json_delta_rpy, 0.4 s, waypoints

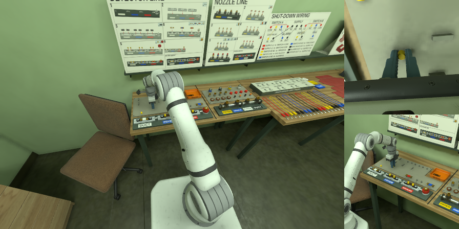R 708 186 6, 1 0 -100, 100 5 1, 13. Camera 3 138 627, 69 -11 -72, -15 -99 0

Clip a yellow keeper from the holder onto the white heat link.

{"arm": {"position": {"x": -15.8, "y": 5.3, "z": 29.9}, "grip": 0.00}}
